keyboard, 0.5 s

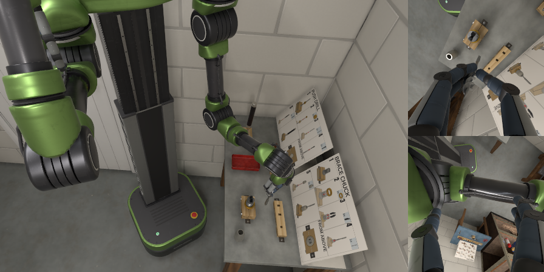R -310 329 496, 0 100 0, 49 0 -87, 126, tips 0 -75 146, 12 74 147, -12 74 147. L 321 982 519, -11 99 -7, 88 12 45, 0, tips 0 8 145, 12 -6 146, -12 -12 147. Camera 2034, 3 78 63, 100 -4 0

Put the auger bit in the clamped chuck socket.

L> a35 f7 w21 j1 x1
